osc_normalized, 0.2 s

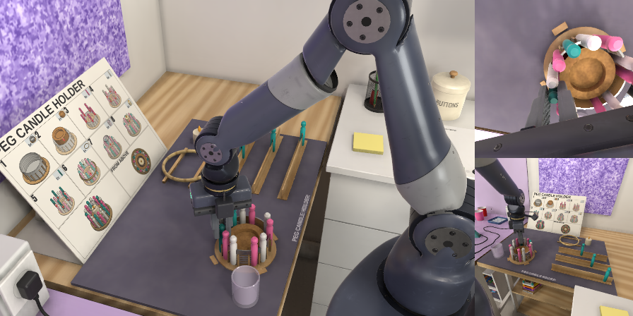R 415 168 876, 1 0 -100, -54 -84 0, 13. Base. Camera -78 623 1567, 56 -57 -60, -72 -70 -1

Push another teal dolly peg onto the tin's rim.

[0.000, 0.000, 0.000, -0.001, -0.008, 0.000, 0.82, 0.000, 0.000, 0.000]
